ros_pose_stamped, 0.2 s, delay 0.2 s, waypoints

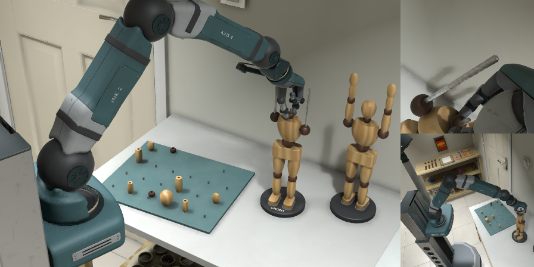R 701 1 303, 1 -11 -99, 99 13 0, 7, tips 16 31 124, 16 61 125, 7 45 65. Camera -395 -1052 1194, 51 67 -54, 80 -60 0
pose: {position: {x: 0.7011, y: 0.0011, z: 0.3028}, orientation: {x: 0.659, y: 0.750, z: -0.035, w: 0.040}}
gripper: {position: 0.0071}
thumb: {thumb_x: 0.0156, thumb_y: 0.0308, thumb_z: 0.1240}
index: {index_x: 0.0157, index_y: 0.0610, index_z: 0.1250}
middle: {middle_x: 0.0065, middle_y: 0.0447, middle_z: 0.0647}

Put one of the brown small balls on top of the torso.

pose: {position: {x: 0.7006, y: 0.0016, z: 0.3073}, orientation: {x: 0.661, y: 0.749, z: -0.036, w: 0.041}}
gripper: {position: 0.0075}
thumb: {thumb_x: 0.0155, thumb_y: 0.0298, thumb_z: 0.1240}
index: {index_x: 0.0156, index_y: 0.0622, index_z: 0.1250}
middle: {middle_x: 0.0065, middle_y: 0.0447, middle_z: 0.0646}
